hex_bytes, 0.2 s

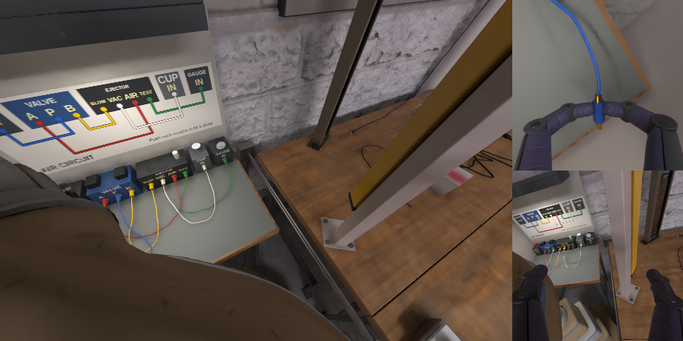R 331 127 12, -49 44 76, 87 27 41, 126, tips 0 -74 146, 0 74 147. L -545 612 26, -12 98 -15, -16 -17 -97, 8, tips 0 14 130, 0 -11 131. Base. Head 27 51. Camera 671, 0 78 63, 100 0 0

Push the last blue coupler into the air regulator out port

80080080080080080000080080080080080080071772475C700786963FFF8007F17F480080C7F4800800800800800
